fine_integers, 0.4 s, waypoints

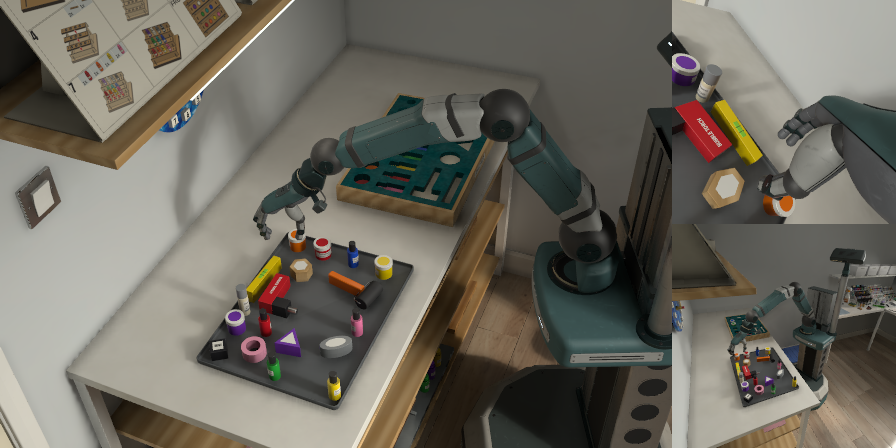R 697 -75 112, 0 0 -100, 99 -14 0, 54, tips 15 12 124, 21 81 125, 4 82 125. Base. Camera 482 1290 1338, 5 -75 -66, -100 -2 -6
69693,-7513,11151,23717,20587,12,5446,1487,1198,12418,2109,8137,12547,421,8152,12493,0,0,0

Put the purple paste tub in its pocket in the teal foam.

76775,6085,10872,21549,22951,41,5434,1480,1188,12417,2106,8097,12528,398,8100,12494,16,0,6
